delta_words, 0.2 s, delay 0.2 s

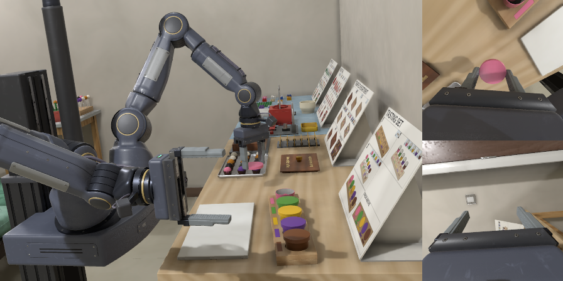R -8 260 763, 96 0 -28, 0 100 0, 110. L 97 417 1433, 0 100 1, -79 0 -62, 60. Base. Camera 520, -2 22 97, 100 9 0

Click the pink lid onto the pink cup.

R right 0 L right 41 up 4 near 80 tipaway 0 close 9 B500500500
